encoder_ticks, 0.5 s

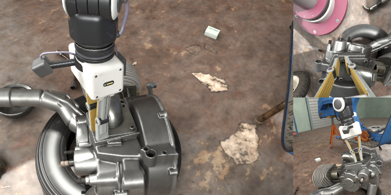R joints 32 101 72 -26 17 55, 346 -248 340, -21 -2 -98, 86 46 -19, 18. Camera 24 -275 871, 60 -11 -79, -4 -99 10
2415,3202,2870,1758,2245,2675,18

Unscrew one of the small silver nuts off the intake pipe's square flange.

2410,3205,2858,1771,2255,3150,7
